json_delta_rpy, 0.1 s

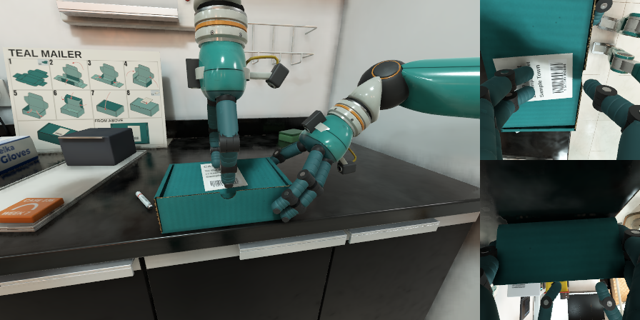R 486 -76 29, -9 73 -67, -99 -12 0, 111, tips 0 -66 147, 12 61 149, -12 63 148. L 452 0 82, -4 0 -100, -99 -10 4, 52, tips 0 34 145, 12 -35 147, -12 -35 147. Base. Head -3 20. Camera 201 -5 181, 94 -5 -34, -6 -100 0

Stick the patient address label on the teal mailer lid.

{"right": {"grip": 0.77}, "left": {"position": {"x": 6.0, "y": 0.4, "z": -0.5}, "rotation": {"roll": 0.1, "pitch": -0.8, "yaw": 0.0}, "grip": 0.33, "index": {"index_x": 0.0, "index_y": 2.5, "index_z": 0.0}, "middle": {"middle_x": 0.0, "middle_y": 2.6, "middle_z": -0.1}}}
